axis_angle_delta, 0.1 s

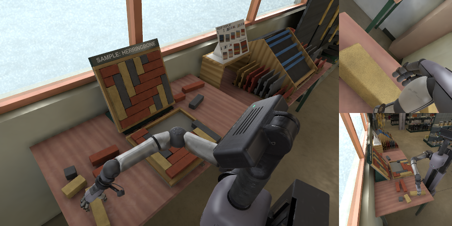R 526 174 848, 0 0 -100, 43 90 0, 59, tips 13 4 105, 18 75 106, 3 75 105, -11 75 102. Base. Camera 100 357 1720, 37 -65 -66, -84 -54 6

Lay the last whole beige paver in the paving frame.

position: 0.0 0.0 -1.8; gripper: 5.6; thumb: 0.0 0.1 0.0; index: 0.0 -0.2 0.0; middle: 0.0 -0.2 0.0; ring: 0.0 -0.2 0.0
base: 0.0 0.0 0.0
